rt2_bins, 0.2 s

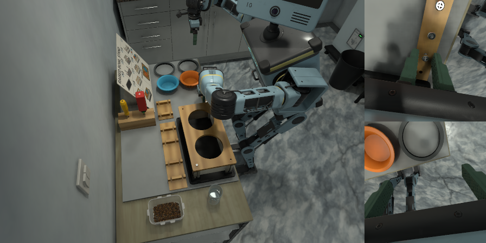R 415 -326 1054, 1 0 -100, 0 -100 0, 110. L 383 22 863, 1 0 -100, -100 -7 -1, 22. Base. Camera 600 867 1858, -5 -59 -81, -99 11 -2

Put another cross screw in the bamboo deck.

0 128 128 128 128 128 128 0 128 128 128 128 128 128 255 128 128 128
